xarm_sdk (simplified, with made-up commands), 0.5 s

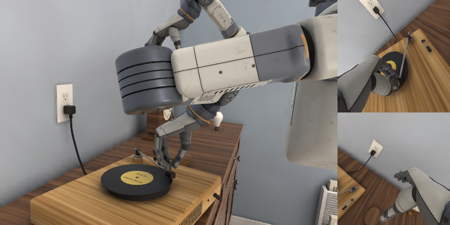R 464 -196 372, 0 0 -100, 100 0 0, 96, tips 15 -12 123, 21 106 124, 4 106 125, -13 107 122, -28 104 102. L 349 17 120, 0 1 -100, -100 0 0, 1, tips 16 -38 123, 21 -56 125, 4 -54 124, -12 -50 122, -28 -53 109. Camera 159 615 367, 32 -93 -19, -94 -33 6
right.set_servo_cartesian([463.6, -195.8, 371.8, 180.0, -0.1, 90.0])
right.set_gripper_position(850)
right.move_thumb(14.9, -12.0, 123.1)
right.move_index(21.1, 105.6, 124.2)
right.move_middle(3.9, 106.3, 125.3)
right.move_ring(-12.6, 106.7, 121.6)
right.move_little(-28.1, 104.4, 102.2)
left.set_servo_cartesian([349.2, 17.3, 120.0, -179.7, 0.7, -90.0])
left.set_gripper_position(13)
left.move_thumb(15.5, -38.3, 123.0)
left.move_index(21.0, -55.7, 124.9)
left.move_middle(4.1, -53.7, 124.4)
left.move_ring(-12.4, -50.5, 121.9)
left.move_little(-27.7, -52.5, 109.4)

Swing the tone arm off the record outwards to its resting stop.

right.set_servo_cartesian([463.5, -195.9, 371.8, 180.0, -0.1, 90.0])
left.set_servo_cartesian([322.8, -30.9, 120.1, -179.7, 0.8, -89.9])
left.set_gripper_position(0)
left.move_thumb(15.6, -39.1, 123.3)
left.move_index(20.6, -53.7, 124.4)
left.move_middle(4.1, -53.9, 124.4)
left.move_ring(-12.4, -49.5, 121.9)
left.move_little(-27.7, -52.0, 109.4)
